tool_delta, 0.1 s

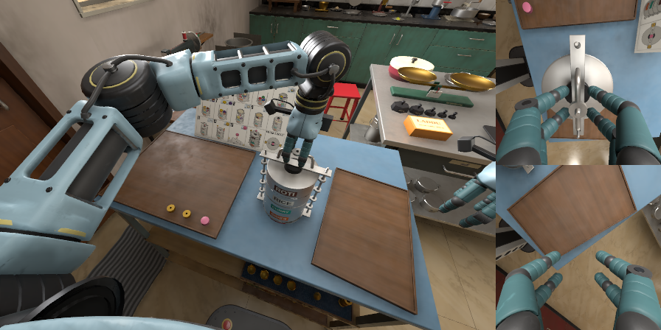R 441 350 197, 0 100 0, 85 0 53, 48, tips 19 -32 131, 19 32 131, -19 33 131, -19 -32 131. L 120 338 336, 0 100 0, 41 0 91, 25, tips 19 20 131, 19 -21 131, -19 -20 131, -19 20 131. Base. Head 16 48. Camera 582, 0 75 67, 100 0 0

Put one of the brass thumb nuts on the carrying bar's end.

R500500500500500500501t500500500i500500500m500501500r500500500 L500500500500500500507t500504500i500497500m500497500r500503500 B500500500
